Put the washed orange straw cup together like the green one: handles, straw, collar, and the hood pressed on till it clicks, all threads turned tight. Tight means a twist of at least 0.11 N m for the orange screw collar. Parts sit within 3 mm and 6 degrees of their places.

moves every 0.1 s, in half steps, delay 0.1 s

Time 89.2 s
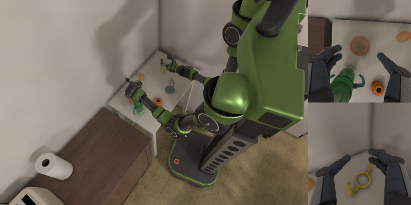C560 R517782511456514589590501544042t500470645i512529646m488529646e603735407 L453780431464589528562500579085t500552646i512450647m488450647e526729341

R564538482502494511500 L482552516i500505500m500505500
R553546472495490503500 L484540512t500495500i500505500m500505500
R542550465491486496500 L488532507t500495500i500505500m500505500
R524552459488482491500 L493518504t500495500i500505500m500505500
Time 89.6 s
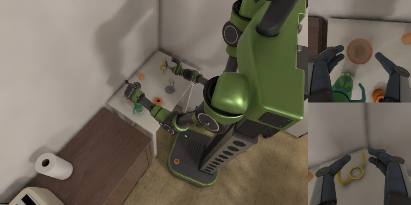C560 R526788508452511587588506548042t500470645i512529646m488529646e602735405 L450788434464589528562500579074t500546646i512456647m488456647e522727345

R511550458486480490500 Lt500495500i500505500m500505500
R499546456488476488500 Lt500495500i500505500m500505500
R489542455492474491500 Lt500495500i500505500m500505500
R478536457497474492500 Lt500495500i500505500m500505500
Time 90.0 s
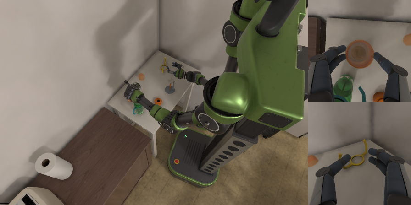C560 R528796502443519580582505557042t500470645i512529646m488529646e601734403 L449790434464589529562500579062t500541646i512461647m488461647e521727346

R469530461502474496500 Lt500495500i500505500m500505500
R465522465508474502500 Lt500499500i500501500m500505500
R463514471512476504500 L502496499t500497500i500502500m500502500
R467508478514480508500 L502488499t500493498i500505499m500504499
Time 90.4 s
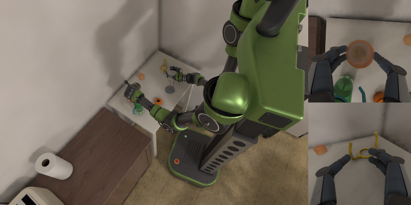C560 R523801496433519572574502568042t500470645i512529646m488529646e600735406 L449790434464589529562500579057t500539646i512464647m488465647e521727346

R472504482513484506500 L502478499t500488498i500508499m500507499
L503468498t500488498i500509499m500508499
L509464499501502502500t500488498i500510498m500510498
L521462503501506502500t500489498
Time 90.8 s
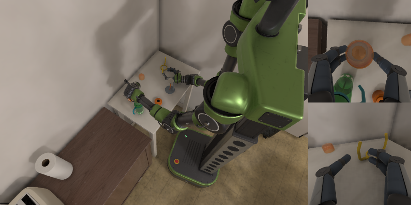C560 R519802493427512567568500574042t500470645i512529646m488529646e598736411 L449786435464589529562500579055t500536645i512464647m488464647e521727346

R501498497 L540464511500514500500
L566466520500526500500m500509499
L592466528500536500500
L613474534500544500500
